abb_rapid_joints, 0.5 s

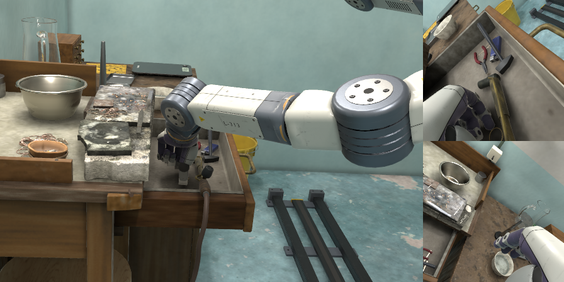R joints 84 58 -50 111 -110 99 -136, 537 -284 359, 0 0 -100, 100 0 0, 96, tips 15 -12 123, 21 106 124, 4 106 125, -13 107 122, -28 104 102. L joints 66 10 -75 48 94 -55 -57, 658 -10 -4, 5 0 -100, -17 99 -1, 7, tips 18 -31 106, 18 -62 107, 6 -43 71, -10 -40 63, -21 -40 57. Torso joints 597. Base. Camera 554 906 442, 5 -93 -36, -99 -9 8
T_ROB_R: MoveAbsJ [84.0,58.0,-50.3,110.9,-109.5,98.5,-136.3], vmax, fine, tool0;
T_ROB_R: g_MoveTo 96.0;
T_ROB_R: Set_thumb [15.0,-12.0,123.1];
T_ROB_R: Set_index [21.1,105.6,124.2];
T_ROB_R: Set_middle [4.0,106.3,125.3];
T_ROB_R: Set_ring [-12.5,106.7,121.6];
T_ROB_R: Set_little [-28.1,104.3,102.2];
T_ROB_L: MoveAbsJ [65.6,10.2,-75.1,47.5,94.3,-54.5,-56.5], vmax, fine, tool0;
T_ROB_L: g_MoveTo 6.7;
T_ROB_L: Set_thumb [17.7,-30.8,106.3];
T_ROB_L: Set_index [18.4,-61.9,107.2];
T_ROB_L: Set_middle [6.0,-43.1,71.3];
T_ROB_L: Set_ring [-9.7,-40.3,63.4];
T_ROB_L: Set_little [-21.2,-39.5,57.3];
Set_torso [597.3];
Set_base [0.0,0.0,0.0];

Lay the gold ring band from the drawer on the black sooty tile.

T_ROB_L: MoveAbsJ [67.2,11.8,-75.0,51.3,93.4,-56.1,-53.1], vmax, fine, tool0;
T_ROB_L: g_MoveTo 0.0;
T_ROB_L: Set_thumb [17.3,-34.2,105.2];
T_ROB_L: Set_index [19.0,-58.2,105.9];
T_ROB_L: Set_middle [6.0,-43.1,66.5];
T_ROB_L: Set_ring [-9.7,-40.4,58.8];
T_ROB_L: Set_little [-21.0,-40.1,53.6];
Set_base [0.0,0.1,0.0];
